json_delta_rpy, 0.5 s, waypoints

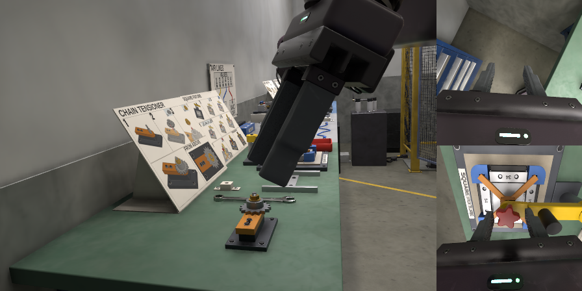R 136 -606 123, 0 0 -100, 96 -27 0, 52. L 412 350 253, 50 0 -87, 0 -100 0, 48. Base. Camera 468 626 319, -5 -98 -18, -99 7 -8

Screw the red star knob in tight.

{"right": {"position": {"x": -1.4, "y": 1.4, "z": -0.1}, "rotation": {"roll": -0.1, "pitch": 0.0, "yaw": 44.8}}, "left": {"position": {"x": -0.4, "y": -0.1, "z": 0.2}}, "base": {"forward": 0.0, "left": 0.1, "turn_left": 0.0}}
